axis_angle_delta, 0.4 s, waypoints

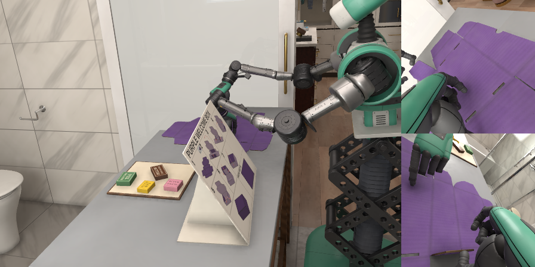R 644 -133 63, 5 8 -100, 50 86 9, 25, tips 19 21 105, 16 77 107, 6 44 74, -10 40 66, -21 39 60. L 554 76 18, 7 3 -100, 19 98 4, 55, tips 15 1 124, 15 -95 125, 6 -44 74, -10 -40 66, -21 -39 60. Base. Camera 172 1504 645, 31 -87 -38, -95 -31 -8

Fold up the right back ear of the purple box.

right position: 0.1 4.7 -1.4; rotation: -0.07 0.51 -0.86 0.7; gripper: 2.9; thumb: 0.1 -0.5 0.1; index: 0.0 0.1 0.1; middle: 0.0 0.0 0.1; ring: 0.0 0.0 0.0; little: 0.1 0.0 0.1
left position: 0.0 0.0 -1.4; rotation: 1.00 0.04 0.08 2.5; gripper: 5.7; thumb: 0.0 0.1 0.0; index: 0.1 -0.5 -0.1; middle: 0.0 0.0 0.0; ring: 0.0 -0.1 0.0; little: 0.0 0.0 0.0
base: 0.0 0.0 -0.1
